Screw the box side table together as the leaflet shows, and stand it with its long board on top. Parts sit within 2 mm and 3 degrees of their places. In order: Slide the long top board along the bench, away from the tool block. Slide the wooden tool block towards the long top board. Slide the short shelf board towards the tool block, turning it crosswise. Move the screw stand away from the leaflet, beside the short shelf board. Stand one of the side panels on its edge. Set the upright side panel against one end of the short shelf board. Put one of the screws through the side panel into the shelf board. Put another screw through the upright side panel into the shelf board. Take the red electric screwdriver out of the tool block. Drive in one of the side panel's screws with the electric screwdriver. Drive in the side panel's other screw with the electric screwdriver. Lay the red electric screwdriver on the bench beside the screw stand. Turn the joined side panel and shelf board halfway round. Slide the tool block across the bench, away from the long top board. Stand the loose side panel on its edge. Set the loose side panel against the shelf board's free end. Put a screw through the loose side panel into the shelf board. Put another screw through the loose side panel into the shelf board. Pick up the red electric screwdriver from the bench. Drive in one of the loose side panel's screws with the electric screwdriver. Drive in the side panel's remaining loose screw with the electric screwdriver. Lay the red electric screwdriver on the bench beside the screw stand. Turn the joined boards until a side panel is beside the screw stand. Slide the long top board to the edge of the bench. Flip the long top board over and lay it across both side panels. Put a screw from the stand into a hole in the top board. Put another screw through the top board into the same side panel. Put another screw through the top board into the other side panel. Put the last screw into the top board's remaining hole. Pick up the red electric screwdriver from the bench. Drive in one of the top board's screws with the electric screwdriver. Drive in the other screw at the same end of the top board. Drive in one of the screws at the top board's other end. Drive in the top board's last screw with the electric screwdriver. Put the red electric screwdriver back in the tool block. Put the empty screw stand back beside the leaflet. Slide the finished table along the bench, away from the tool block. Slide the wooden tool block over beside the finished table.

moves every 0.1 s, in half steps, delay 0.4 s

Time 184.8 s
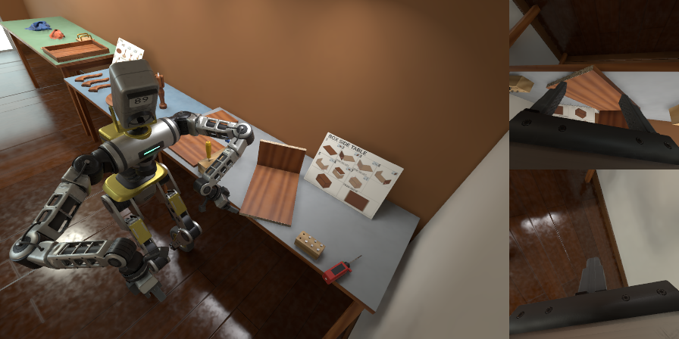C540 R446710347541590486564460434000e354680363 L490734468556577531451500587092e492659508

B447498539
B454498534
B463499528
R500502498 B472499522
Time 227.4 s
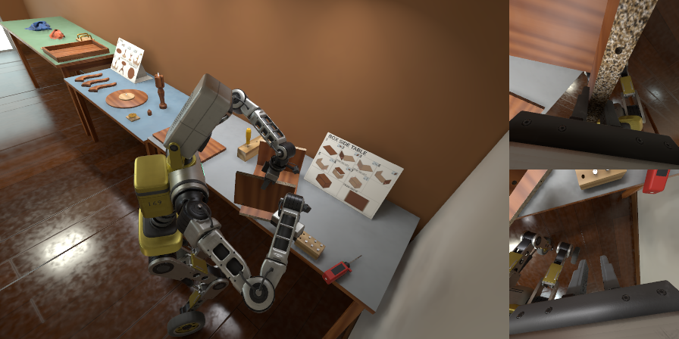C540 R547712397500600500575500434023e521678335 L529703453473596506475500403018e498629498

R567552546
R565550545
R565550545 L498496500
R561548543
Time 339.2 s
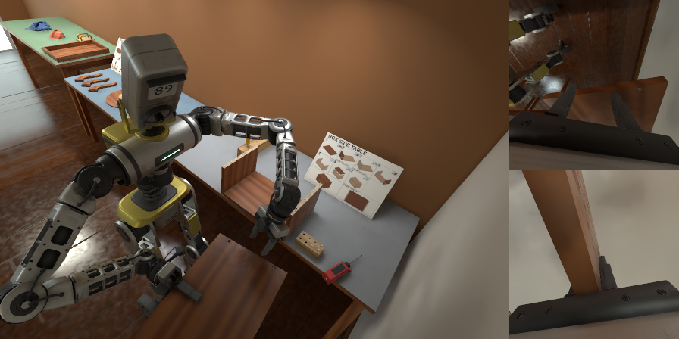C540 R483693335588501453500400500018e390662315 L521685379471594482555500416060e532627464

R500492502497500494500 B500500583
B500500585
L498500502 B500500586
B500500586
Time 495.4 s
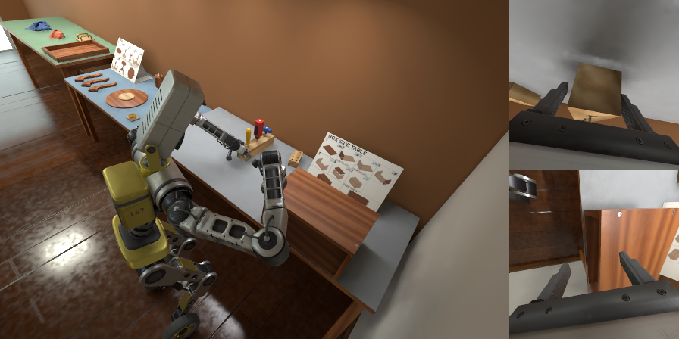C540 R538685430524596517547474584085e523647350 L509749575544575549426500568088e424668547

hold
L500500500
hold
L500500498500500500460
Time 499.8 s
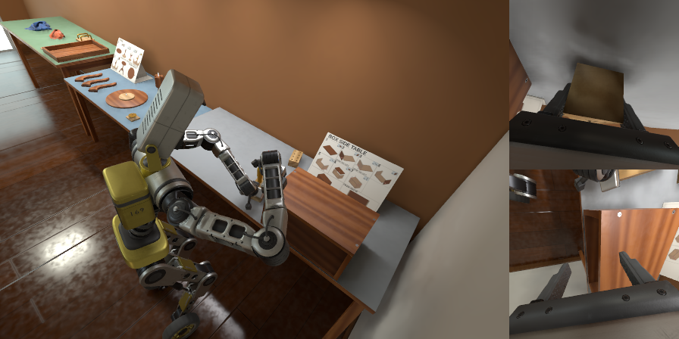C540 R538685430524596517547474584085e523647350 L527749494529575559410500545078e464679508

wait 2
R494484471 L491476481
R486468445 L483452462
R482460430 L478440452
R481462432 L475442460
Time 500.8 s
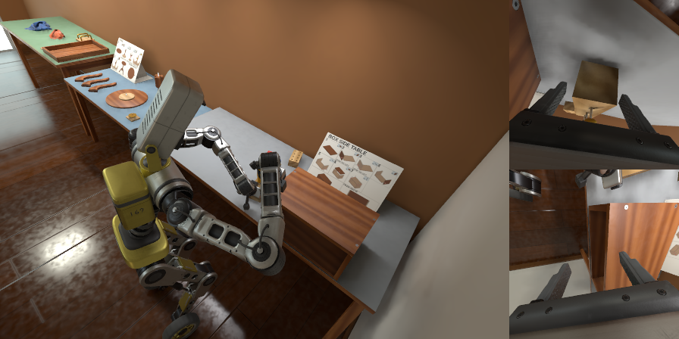C540 R535678419524596517547473584085e517650340 L523740486530575559411500545092e465672507

L424458546500518500500
L422458546500518502500
L422456546500518502500
R500500500 L428460544500516500500
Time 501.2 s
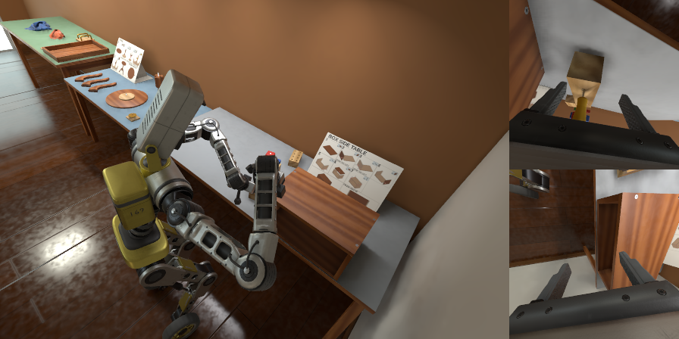C540 R532672408524596517547473584085e513652335 L512729487535575556415500552092e459664519

L456476528500510500500
L483492511
hold
L500502500502500502500
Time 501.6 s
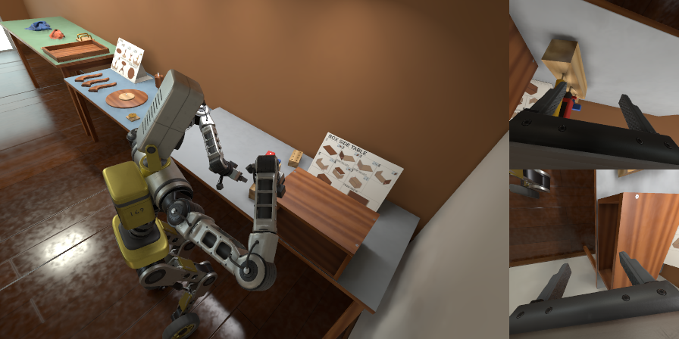C540 R532672408524596517547474584085e513652335 L496719497542575551423501563092e444656534

hold
L502500500500500500500
L502500500
L500500500
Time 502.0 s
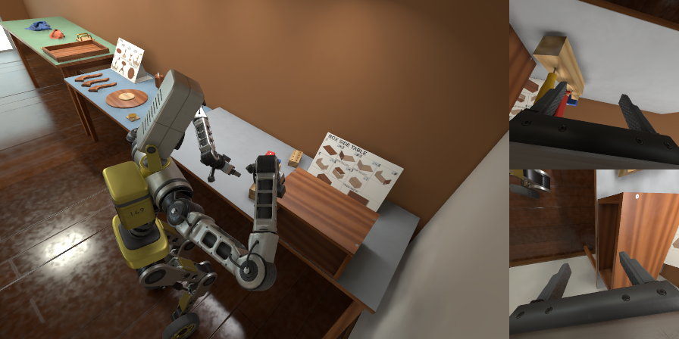C540 R532672408524596517547474584085e513652335 L492717499544575549425501566092e442655536

hold
hold
hold
hold
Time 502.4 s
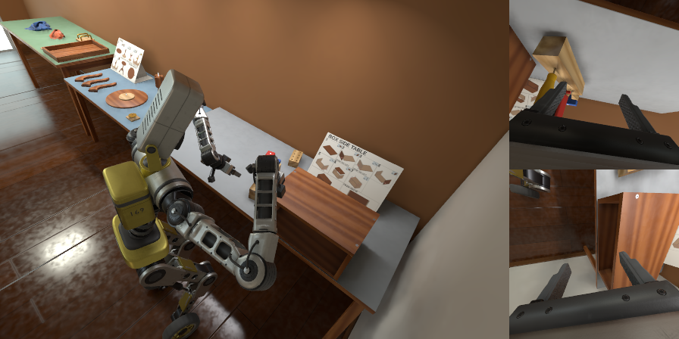C540 R532672408524596517547474584085e513652335 L492717499544575550425500566092e442655536

hold
hold
hold
hold
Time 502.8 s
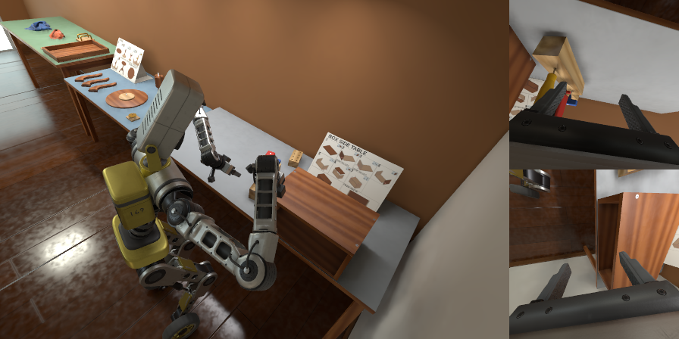C540 R532672408524596517547474584085e513652335 L492717499544575550425500566092e442655536

done
